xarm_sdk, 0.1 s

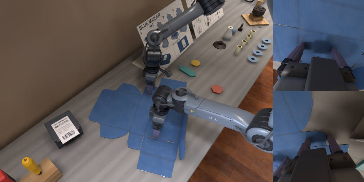R 430 -152 804, 0 5 -100, -3 -100 -5, 60. L 350 70 805, 1 0 -100, -3 -100 0, 94. Base. Camera 321 584 1625, 16 -64 -75, -97 -24 -1
right.set_servo_cartesian([430.4, -152.1, 804.1, -176.9, 0.1, -1.9])
right.set_gripper_position(546)
left.set_servo_cartesian([350.4, 69.5, 804.8, -180.0, -0.6, -2.0])
left.set_gripper_position(848)
base.move(0.0, 0.0, 0.0)

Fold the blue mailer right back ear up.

right.set_servo_cartesian([430.1, -141.0, 801.6, -176.1, -0.2, -1.6])
right.set_gripper_position(539)
left.set_servo_cartesian([342.7, 71.5, 792.9, -179.7, -0.2, -2.1])
left.set_gripper_position(850)
base.move(0.1, 0.0, 0.0)
